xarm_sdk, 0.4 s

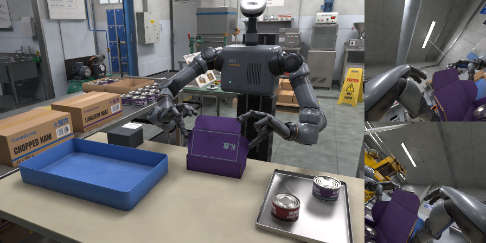R 686 -12 1018, 42 82 -38, 14 36 92, 90, tips 16 -7 124, 28 100 125, 6 100 125, -13 40 66. L 657 200 1015, 62 -68 -38, -25 29 -92, 90, tips 16 6 123, 28 -100 125, 6 -100 125, -13 -40 67. Base. Camera 1543 490 1371, -80 -50 -32, -52 85 -2
right.set_servo_cartesian([685.9, -11.6, 1017.6, 112.5, 1.9, 153.7])
right.set_gripper_position(799)
right.move_thumb(16.3, -6.5, 123.5)
right.move_index(28.5, 100.2, 124.7)
right.move_middle(5.6, 100.4, 124.7)
right.move_ring(-13.1, 40.3, 66.4)
left.set_servo_cartesian([656.8, 200.5, 1015.2, -112.5, 0.6, -137.8])
left.set_gripper_position(794)
left.move_thumb(16.4, 6.4, 123.4)
left.move_index(28.4, -99.6, 124.6)
left.move_middle(5.6, -100.0, 124.5)
left.move_ring(-13.1, -40.2, 66.8)
base.move(0.0, 0.0, 0.0)

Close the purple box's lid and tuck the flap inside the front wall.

right.set_servo_cartesian([671.1, 4.2, 1009.3, 114.7, 2.5, 157.1])
right.set_gripper_position(797)
right.move_thumb(16.4, -6.4, 123.5)
right.move_index(28.8, 99.5, 124.6)
right.move_middle(5.6, 100.5, 124.8)
right.move_ring(-13.3, 40.2, 65.7)
left.set_servo_cartesian([646.4, 180.8, 1007.7, -114.3, 1.1, -140.8])
left.move_thumb(16.3, 6.3, 123.4)
left.move_index(28.5, -99.0, 124.3)
left.move_ring(-13.1, -40.2, 66.9)
base.move(0.1, 0.0, 0.0)
